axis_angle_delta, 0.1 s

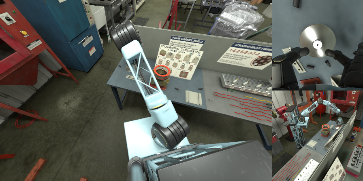R 858 49 887, 0 1 -100, 65 -76 -1, 48, tips 0 -38 160, 30 125 156, 0 34 160, -30 125 156. Base. Camera 9 188 1615, 54 -12 -83, -22 -98 0

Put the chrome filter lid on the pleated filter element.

position: 0.0 -0.1 -2.5; gripper: 4.7; thumb: 0.0 0.1 -0.2; index: 0.0 -0.1 0.1; middle: 0.0 0.0 0.0; ring: 0.0 -0.1 0.0
base: 0.0 0.0 0.0
